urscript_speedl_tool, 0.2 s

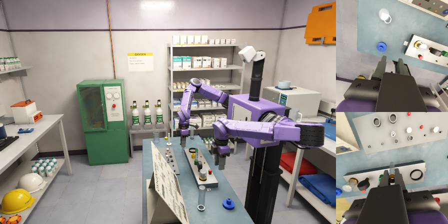R 94 637 1210, -1 100 -1, -12 0 99, 17. L 253 579 870, 0 100 0, -24 0 97, 32. Base. Camera 792, 0 32 95, 100 1 0

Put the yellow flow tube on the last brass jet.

speedl(in_tool([-0.194, 0.039, -0.011, 0.00, 0.00, 0.00]), a=5) # right
rq_move(255) # right
speedl(in_tool([0.000, 0.000, 0.000, 0.00, 0.00, 0.00]), a=5) # left
rq_move(167) # left
set_base([0.000, 0.000, 0.00])
